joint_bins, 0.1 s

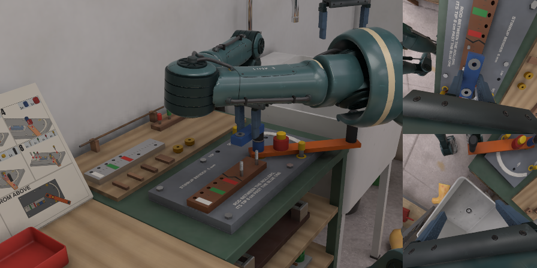R joints 116 8 -95 71 114 -97 63, 480 2 265, 0 0 -100, 0 100 0, 110. L joints 47 98 -44 137 96 -88 -11, 279 352 108, 1 -1 -100, 79 61 0, 30. Torso joints 362. Base. Camera -681 700 581, 88 -21 -42, -26 -97 -5

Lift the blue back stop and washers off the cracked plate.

128 128 128 128 128 128 128 255 131 104 132 114 119 111 130 3 128 128 128 128
